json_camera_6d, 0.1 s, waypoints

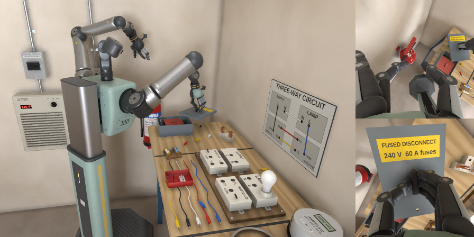R 140 -71 1674, 17 88 44, 76 17 -63, 10, tips 0 -14 144, 23 13 147, 0 14 147, -23 13 147. L -222 -422 1708, 40 65 65, 66 29 -69, 27, tips 0 24 145, 23 -102 130, 0 -21 146, -23 -102 130. Base. Camera 721, 2 -92 -38
{"right": {"position": [0.140, -0.071, 1.674], "rotation": [0.631, -0.439, 0.639, 0.757, 0.170, -0.631], "gripper": 0.010, "thumb": [0.000, -0.014, 0.144], "index": [0.023, 0.013, 0.147], "middle": [0.000, 0.014, 0.147], "ring": [-0.023, 0.013, 0.147]}, "left": {"position": [-0.222, -0.422, 1.708], "rotation": [0.637, -0.705, 0.312, 0.661, 0.291, -0.692], "gripper": 0.027, "thumb": [0.000, 0.024, 0.145], "index": [0.023, -0.102, 0.130], "middle": [0.000, -0.021, 0.146], "ring": [-0.023, -0.102, 0.130]}, "base": [0.000, 0.000, 0.000]}

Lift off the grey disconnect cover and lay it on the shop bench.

{"right": {"position": [0.190, -0.076, 1.686], "rotation": [0.468, -0.484, 0.740, 0.871, 0.111, -0.478], "gripper": 0.000, "thumb": [0.000, 0.010, 0.131], "index": [0.023, -0.002, 0.141], "middle": [0.000, 0.000, 0.141], "ring": [-0.023, -0.003, 0.141]}, "left": {"position": [-0.222, -0.422, 1.709], "rotation": [0.631, -0.707, 0.319, 0.665, 0.282, -0.691], "gripper": 0.028, "thumb": [0.000, 0.023, 0.145], "index": [0.023, -0.103, 0.129], "middle": [0.000, -0.022, 0.146], "ring": [-0.023, -0.103, 0.129]}, "base": [0.000, 0.000, 0.000]}
